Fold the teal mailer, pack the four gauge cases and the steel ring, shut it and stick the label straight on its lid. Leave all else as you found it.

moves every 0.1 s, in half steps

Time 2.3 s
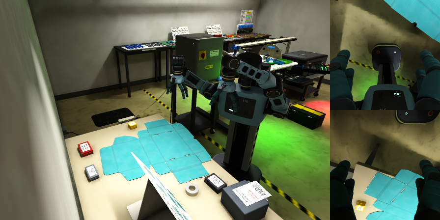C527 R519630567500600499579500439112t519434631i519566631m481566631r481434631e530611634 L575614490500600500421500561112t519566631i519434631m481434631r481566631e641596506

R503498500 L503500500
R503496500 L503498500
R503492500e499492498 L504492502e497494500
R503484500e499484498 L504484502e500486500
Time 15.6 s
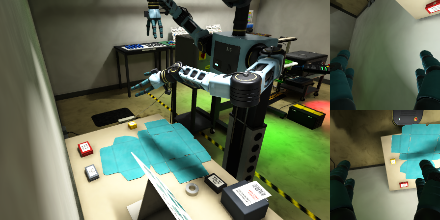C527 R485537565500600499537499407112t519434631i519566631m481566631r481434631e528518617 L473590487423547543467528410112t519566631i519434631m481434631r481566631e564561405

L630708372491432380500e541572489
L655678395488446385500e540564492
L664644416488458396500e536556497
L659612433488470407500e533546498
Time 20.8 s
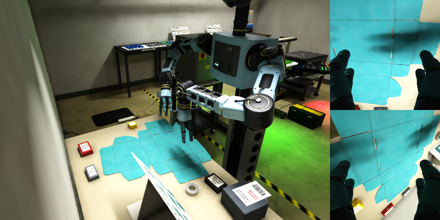C527 R501642527501581442523443421112t519434631i519566631m481566631r481434631e525565624 L518633460497599510536510407112t519566631i519434631m481434631r481566631e576577403

R545508553536470486500
R538502544529474488500
R530500534522480489500
R521500524516484493500
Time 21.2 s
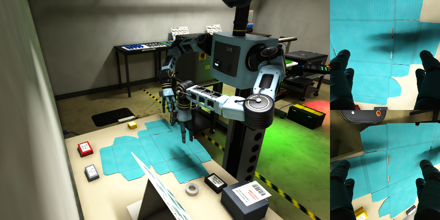C527 R506643534512588455530453417112t519434631i519566631m481566631r481434631e526564624 L518633460496599510536510407112t519566631i519434631m481434631r481566631e576578403

R514498514
hold
hold
hold
hold
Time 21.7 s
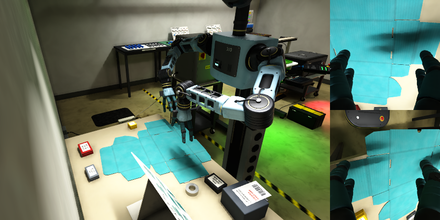C527 R508643536516590459533456416112t519434631i519566631m481566631r481434631e526564624 L518633460496599510536510407112t519566631i519434631m481434631r481566631e576578403

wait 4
R504498500
hold
hold
R503500499
hold
hold
Rt500512500i500488500m500488500r500512500 L490534520496500498500t500495500i500505500m500505500r500495500
L479568541491500496500
Rt500511500i500489500m500489500r500511500 L470598559487502495500t500495500i500505500m500505500r500495500
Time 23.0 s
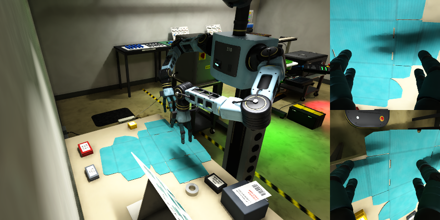C527 R508643536516590459533456416098t519443632i519558632m481558632r481442632e525564624 L517637462498600508536508407108t519562631i519437631m481437631r481562631e574580405

Rt500511499i500490499m500490499r500510499 L465606564484502496500t500495500i500505500m500505500r500496500
Rt500511498i500489500m500489500r500511500 L471606555488502497500t500495500i500505500m500505500r500496500
Rt500511492i500489495m500489495r500511495 L481602542492500499500t500497501i500505501m500505501r500495501
Rt500515484i500488488m500488488r500512488 L490594524496500500500t500485501i500523502m500523502r500476502
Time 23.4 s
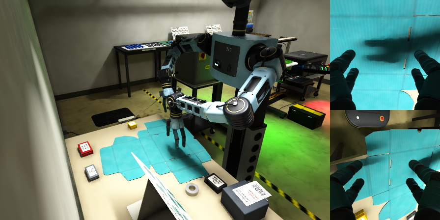C527 R508643536516590459533456416073t519457629i519545631m481545631r481455631e525564624 L512654471501600501536501407097t519557631i519443631m481443631r481558632e565587417

Rt500515483i500483482m500483482r500517482 L497584512t500494501i500508502m500508502r500492502
Rt500512487i500486484m500486484r500514484 L501564503t500484500i500524500m500524500r500477500
Rt500509492i500489488m500489488r500511488 L502546501t500508499i500489498m500489498r500511498
Rt500509496i500491493m500491493r500509493 L503536499499500502500
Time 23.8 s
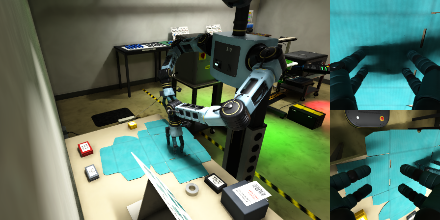C527 R508643536516590459533456416039t519474611i519528613m481528613r481472613e525564624 L511665473501600500536500407068t519545633i519460633m481460633r481541633e565591421

R504504500t500510498i500492496m500492496r500508496 L502530501
R517534505498500499500t500511499i500490498m500490498r500510498 L503524499r500508498
R531570508496500498500t500505500i500494499m500494499r500506499 Li500497499m500492498
R537596511t500504500i500495500m500495500r500505500 Lt500501499m500490498r500505498
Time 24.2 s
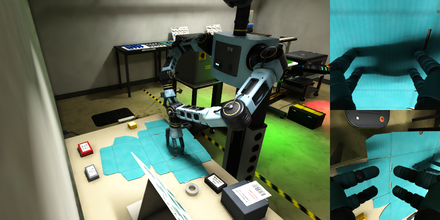C527 R510647537516589458533455417017t519485609i519518609m481518609r481482609e526566624 L511667473499600500536501407095t519556631i519445632m481450632r481554631e565592422

R537604511496500498500i500495500m500495500r500505500 Lm500489498
R527598509496500498500t500502499i500497499m500497499r500503499 Lm500488498r500503499
R517590507t500507496i500490494m500490494r500510494 Lt500501500m500487498r500501500
R507574503t500502499i500497498m500497498r500503498 Li500499500m500488499r500499501
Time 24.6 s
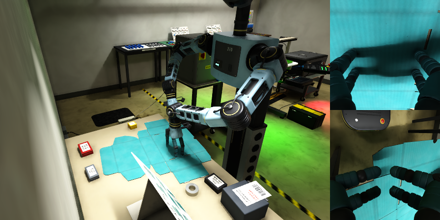C527 R514661538517588456532453418011t519487608i519515609m481515609r481485609e526572622 L511667473500600500536501407095t519556630i519445631m481445631r481558630e565592422

R504560500t500505497i500492495m500492495r500508495 Lr500498501
R503542497t500496502i500503503m500503503r500497503 Lm500503501
R502526496 Lt500500501i500498500m500506501r500497501
R502514494t500496503 Lm500506501
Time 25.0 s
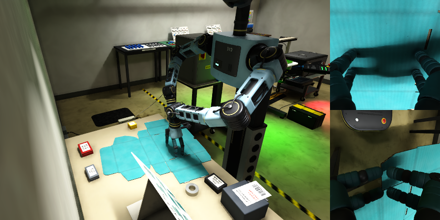C527 R515671538517588456532453418007t519488608i519511607m481511607r481489607e525577619 L511667473501600501536500407095t519556631i519445631m481439630r481558630e565592422

R502506494i500502502m500502502r500498502 Lm500506501r500496501
R504502491 Li500497501
R503500488r500498502 Lm500505501
R503500486r500497503 Lr500496502
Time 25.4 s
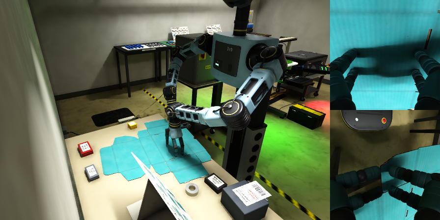C527 R516672537517588456532453418010t519487609i519513609m481513609r481488608e525577619 L511667473501600500536500407095t519557631i519445631m481443631r481557631e565592422

R503500488
Li500496499
Lr500496501
hold
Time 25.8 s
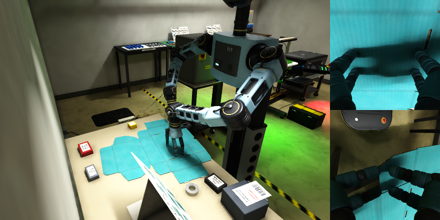C527 R516672537517588456532453418011t519486609i519513609m481513609r481487608e525578619 L511667473500600500536500407095t519556631i519445631m481445631r481557631e565592422

Rr500499503
Lt500499500i500495500r500495501
hold
R501500492
R499494491t500501499
R499486491r500499503 Lm500501501r500495501
